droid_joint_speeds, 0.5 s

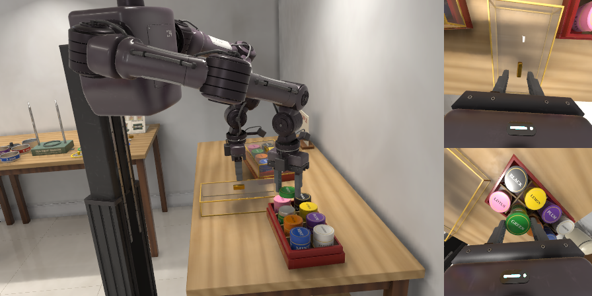R joints 77 3 -103 71 -73 -8 93, 462 38 137, 0 0 -100, 91 -41 0, 53. L joints 64 55 -105 125 -66 -33 -8, 276 187 112, 0 -1 -100, 31 -95 1, 40. Torso joints 878. Base. Camera 566 -909 613, -28 90 -33, 96 28 -7

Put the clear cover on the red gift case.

[-0.13, -0.01, -0.09, -0.10, 0.14, -0.07, -0.10, 0.61, -0.08, -0.05, -0.03, -0.11, 0.12, -0.05, -0.09, 0.64, 0.000, 0.000, 0.000, 0.000]
